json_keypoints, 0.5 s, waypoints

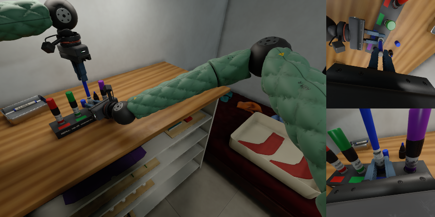R 700 311 57, 53 83 -17, 84 -54 0, 20. L 699 308 183, 0 0 -100, 53 85 0, 12. Base. Camera 149 3 438, 80 -1 -59, -1 -100 0
{"right": {"points": [636.4, 211.0, 77.3, 682.8, 321.6, 56.7, 716.9, 300.0, 56.8]}, "left": {"points": [698.8, 307.3, 303.3, 707.6, 321.3, 183.4, 690.2, 293.8, 183.3]}, "base": [0.0, 0.0, 0.000]}

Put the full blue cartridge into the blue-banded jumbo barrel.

{"right": {"points": [636.1, 211.0, 77.7, 690.8, 316.3, 57.0, 708.1, 305.3, 57.1]}, "left": {"points": [697.9, 307.8, 243.7, 705.3, 319.5, 123.7, 690.5, 296.4, 123.6]}}
